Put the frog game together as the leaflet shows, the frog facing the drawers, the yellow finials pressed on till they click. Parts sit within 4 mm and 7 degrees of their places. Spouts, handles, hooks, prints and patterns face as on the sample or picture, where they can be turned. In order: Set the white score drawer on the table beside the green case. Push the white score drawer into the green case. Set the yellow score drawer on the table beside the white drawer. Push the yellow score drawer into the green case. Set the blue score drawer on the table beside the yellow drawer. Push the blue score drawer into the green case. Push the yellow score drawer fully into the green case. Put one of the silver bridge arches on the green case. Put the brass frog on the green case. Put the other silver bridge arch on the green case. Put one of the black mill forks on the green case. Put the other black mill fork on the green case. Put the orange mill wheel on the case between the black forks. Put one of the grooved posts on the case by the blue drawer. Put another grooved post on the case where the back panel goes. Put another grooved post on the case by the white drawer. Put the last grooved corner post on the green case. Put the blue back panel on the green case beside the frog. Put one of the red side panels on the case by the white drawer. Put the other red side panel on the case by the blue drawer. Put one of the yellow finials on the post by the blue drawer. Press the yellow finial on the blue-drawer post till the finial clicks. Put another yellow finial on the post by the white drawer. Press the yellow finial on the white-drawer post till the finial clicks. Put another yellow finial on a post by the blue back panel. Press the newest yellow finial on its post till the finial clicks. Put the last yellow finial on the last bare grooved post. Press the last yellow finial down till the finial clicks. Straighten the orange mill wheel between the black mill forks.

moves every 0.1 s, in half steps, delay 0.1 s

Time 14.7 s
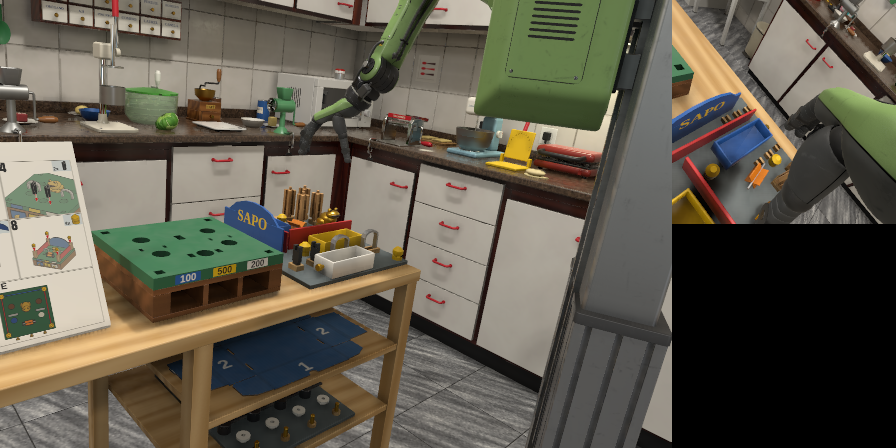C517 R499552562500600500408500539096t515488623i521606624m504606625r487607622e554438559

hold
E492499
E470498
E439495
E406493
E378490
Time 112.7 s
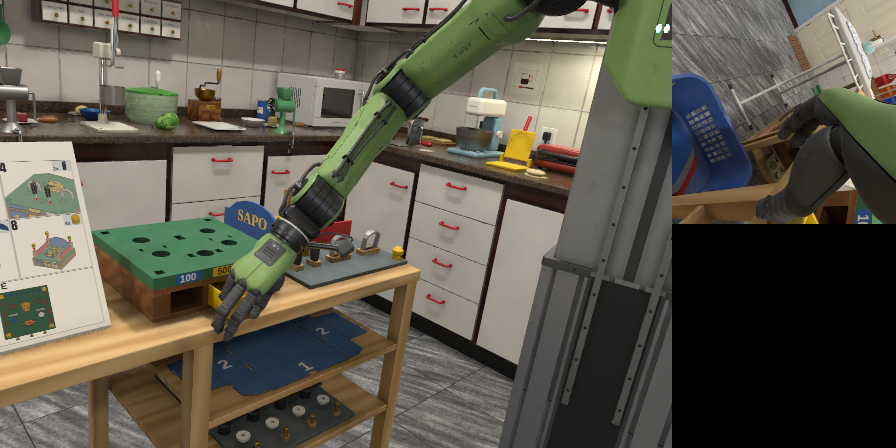C517 R473601440465593512459496409068t516506625i524588626m506588626r490540566e532509500

R459496541
R465496536
R472496527501500502500
R478498519
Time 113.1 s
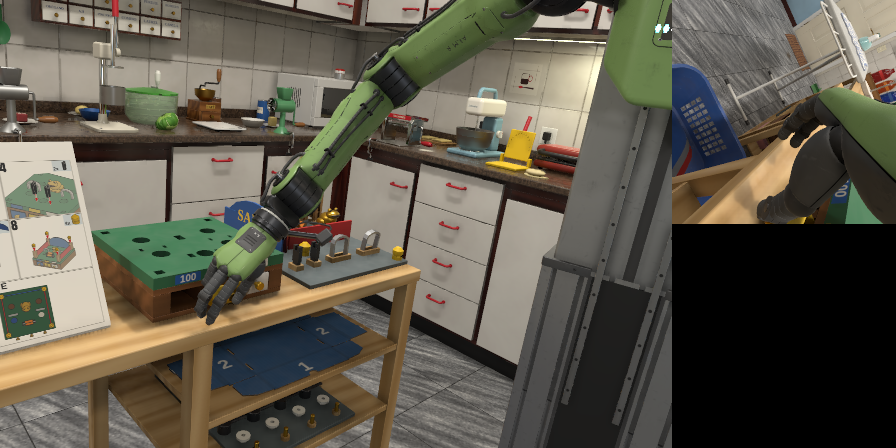C517 R464600449465593512459496409068t515505625i524588626m506588626r490540566e527504500

R490500510
hold
R500500500500500500500
hold
R502498499t498503500i499497500m500496500
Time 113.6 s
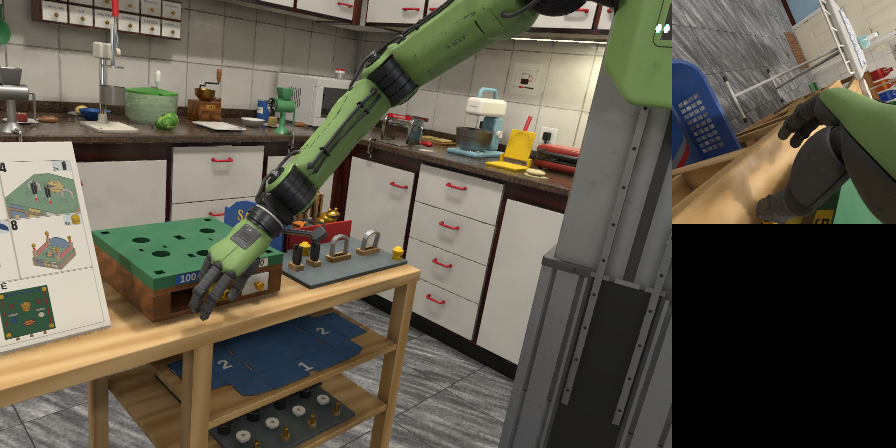C517 R462600450464593512459496409067t516506625i524588626m506588626r490540566e526503500

R507492492501500497500t499511500i499489500m500488500
R512480484503500496500i500489500m500488500
R508464489506500494500t500510500i500489500m500487500
R498450497509502491500t500510500i500488500m500487500
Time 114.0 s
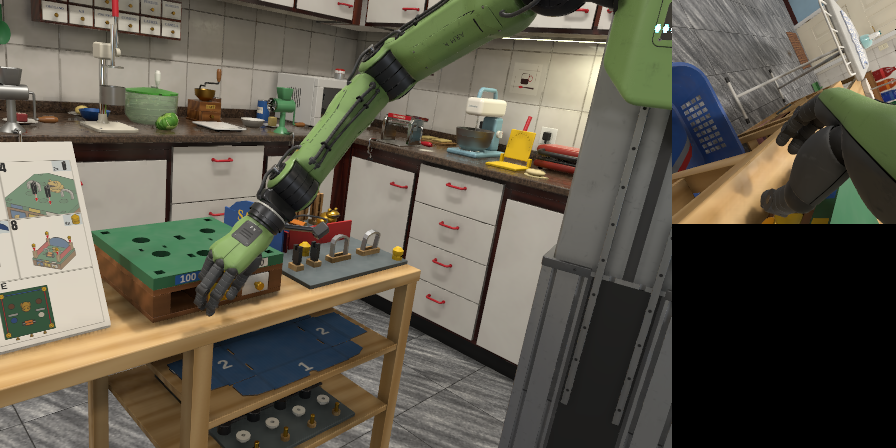C517 R464597449466593513459498409047t515515625i524578626m506577626r490540566e525501501

R483444503514508492500t500510500i500488500m500494500
R470444503516516496500t500510499i500494499m500493499
R462446501516524500500t500505499i500496499
R458448498514528504500t500500499m500498500
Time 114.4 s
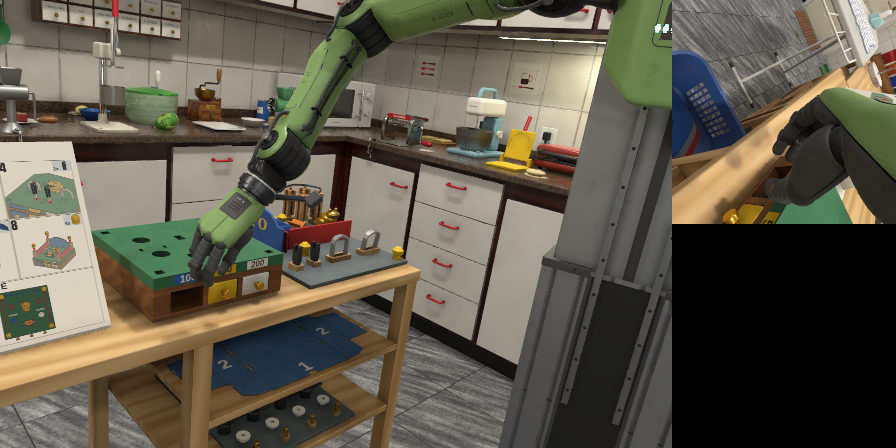C517 R459586449472593525452509413024t515527624i524566625m506566626r490540566e511483498

R457454497509528509500t500507498i499494499m500496498r500500499
R456458495507528512500t500501501i500499501m501500500r500500501
R456460495502530515500t501508499i500498500m500495499r500500499
R457460492496530518500t502519494i499492498m500491497r500500497
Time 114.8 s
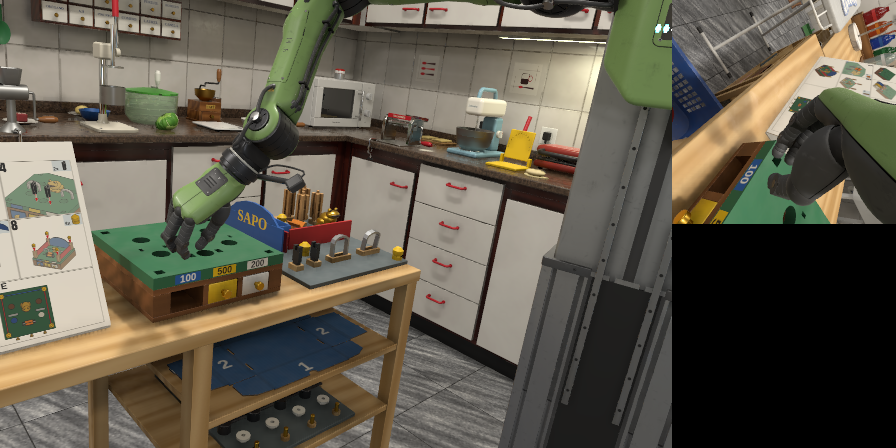C517 R450576449472589537434510426018t515530624i523563625m506563625r490540566e498468485

R458462494491528521500t500498500i500501500m500501500r500500501
R459462493487526521500t499492502r500500502
R459462496483526519500m500507502
R458462498480524518500
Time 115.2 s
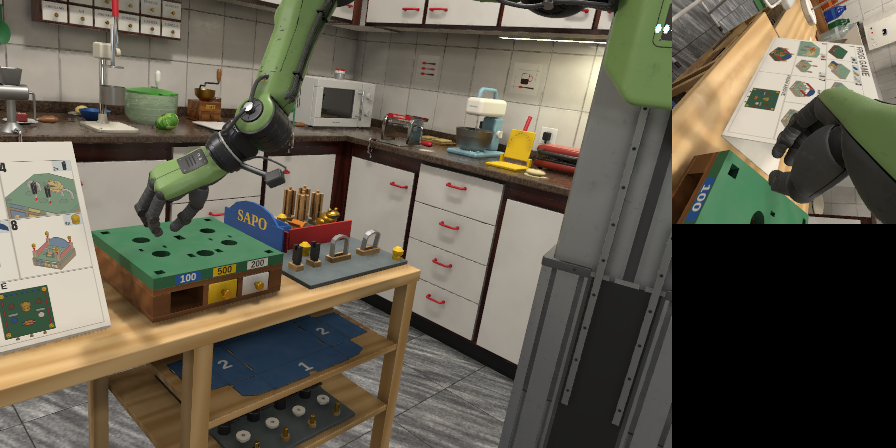C517 R440568447467587536419494441016t515532624i523563625m506563624r490540566e495465481

R461466504482526517500
R463466507482526517500e513518520
R465470503480524513500e511516517
R470476503478522510500
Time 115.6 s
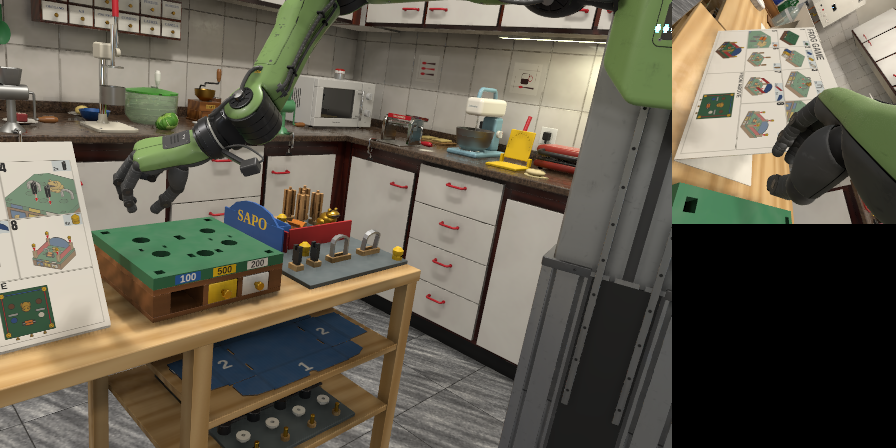C517 R431560448463588530411476460020t515529624i523564625m506565625r490540566e498467484

R467468514490522515500e507510508
R463458532504524520500e512520514
R466454542513526523500e512526514
R471454543513526520500
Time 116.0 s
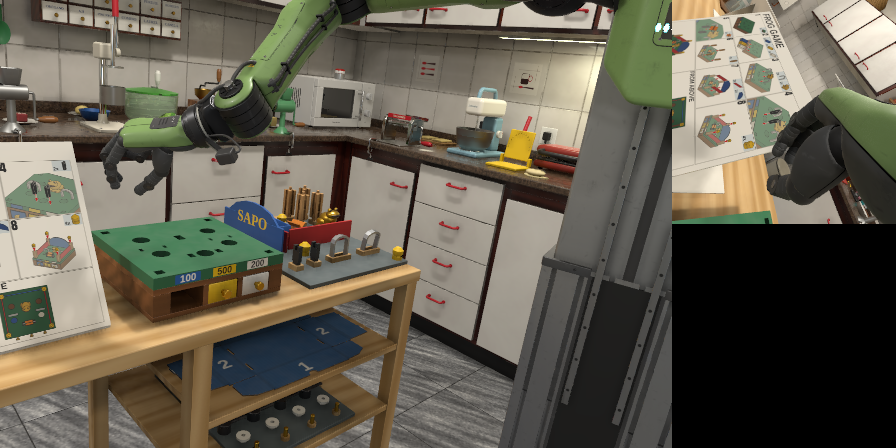C517 R424553453458584533410464477020t515529624i523564625m506565625r490540566e500471487

R477454545514528517500
R483456544513530516500
R485462538505532513500
R484466529499532510500
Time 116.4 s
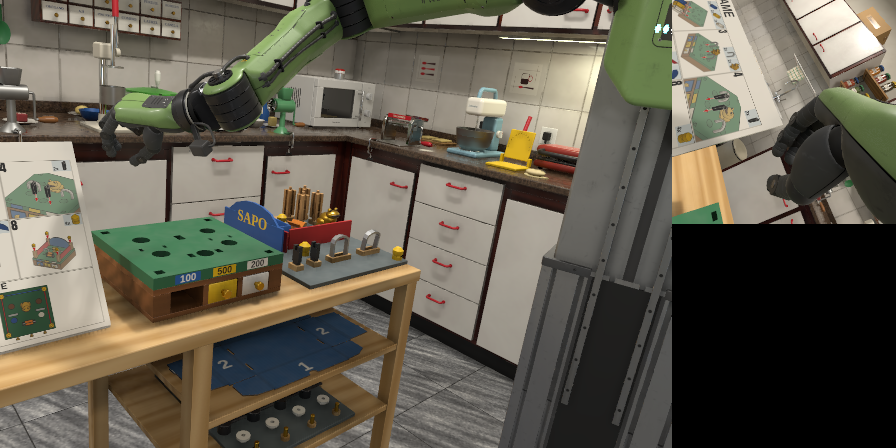C517 R419544463457575550412454492020t515529624i523564625m506565625r490540566e502477489

R485474522492534507500
R485478518490534503500
R488482511489534501500
R492486511487534501500
